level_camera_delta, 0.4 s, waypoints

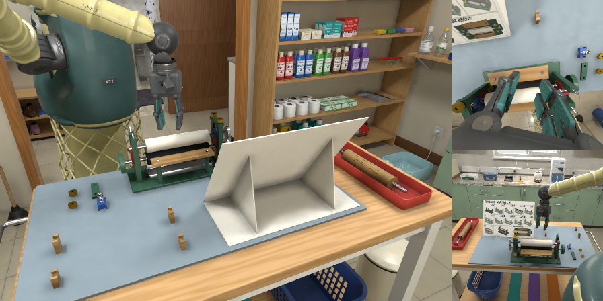R -164 351 861, 1 100 0, -100 1 3, 40. Base. Camera 1439, 0 46 89, 100 0 0

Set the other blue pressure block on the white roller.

R362503402500476502504 B500500500
